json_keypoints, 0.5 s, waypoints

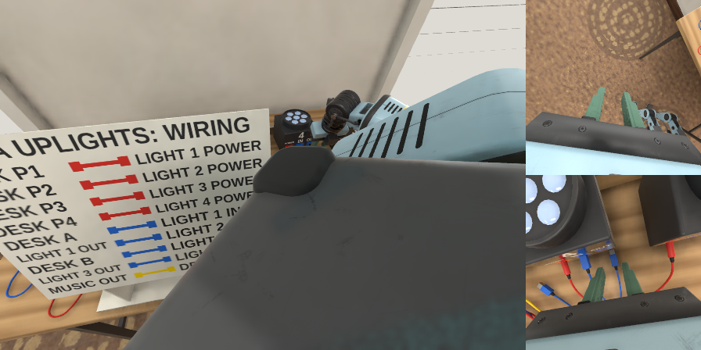R 280 -678 72, 25 -26 -93, -74 -68 0, 31. L 288 570 332, 35 0 -94, -1 -100 0, 30. Base. Head -58 48. Camera 140 -67 565, 36 -57 -74, -85 -53 0
{"right": {"points": [251.0, -646.1, 184.0, 299.0, -660.6, 72.1, 261.8, -695.0, 72.0]}, "left": {"points": [246.6, 570.0, 444.3, 287.9, 545.0, 331.6, 288.2, 595.4, 331.8]}, "base": [0.0, 0.0, 0.000], "head": [-1.011, 0.838]}

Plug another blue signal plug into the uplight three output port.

{"right": {"points": [261.8, -658.5, 125.3, 309.8, -671.9, 13.2, 273.3, -707.1, 13.2]}, "left": {"points": [246.9, 570.0, 444.1, 288.1, 545.0, 331.4, 288.5, 595.4, 331.6]}, "base": [-0.1, -0.1, 0.000]}
